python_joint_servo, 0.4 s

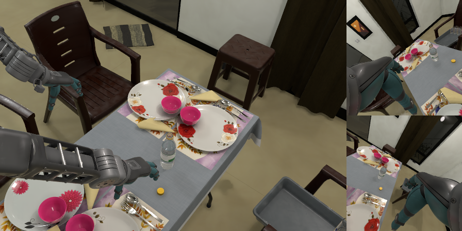R joints -1 144 -36 127 -23 2 154, 411 -470 1172, 0 0 -100, 100 0 0, 96, tips 15 -12 123, 21 106 124, 4 106 125, -13 107 122. L joints 75 20 -83 115 41 -98 88, 458 -34 1145, 0 0 -100, -100 0 0, 96, tips 15 12 123, 21 -106 124, 4 -106 125, -13 -107 122. Torso joints 504. Base. Camera 83 -877 2026, 51 45 -73, 72 -69 8
right.servo_j([-0.016, 2.506, -0.629, 2.221, -0.405, 0.040, 2.685])
right.gripper.move(0.096)
right.move_thumb(0.015, -0.012, 0.123)
right.move_index(0.021, 0.106, 0.124)
right.move_middle(0.004, 0.106, 0.125)
right.move_ring(-0.013, 0.107, 0.122)
left.servo_j([1.311, 0.349, -1.445, 2.012, 0.711, -1.716, 1.540])
left.gripper.move(0.096)
left.move_thumb(0.015, 0.012, 0.123)
left.move_index(0.021, -0.106, 0.124)
left.move_middle(0.004, -0.106, 0.125)
left.move_ring(-0.013, -0.107, 0.122)
torso.move(0.504)
base.move(0.000, 0.000, 0.000)

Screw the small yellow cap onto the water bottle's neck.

right.servo_j([-0.015, 2.507, -0.632, 2.221, -0.406, 0.043, 2.684])
left.servo_j([1.310, 0.348, -1.445, 2.013, 0.712, -1.717, 1.542])
base.move(0.100, 0.016, -0.185)
